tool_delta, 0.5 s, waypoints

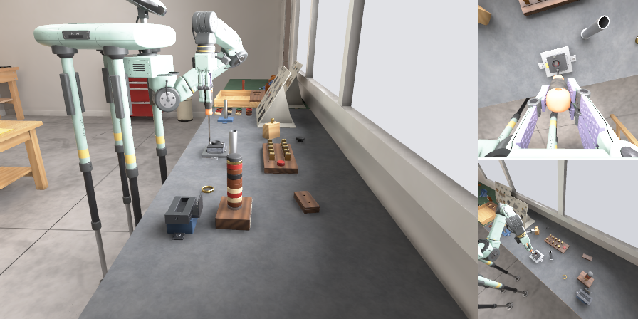R -115 199 1159, 0 100 0, -28 0 -96, 31. Base. Camera 417, 0 36 93, 100 0 0

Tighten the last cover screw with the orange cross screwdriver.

R503502500500500371491 B500500500
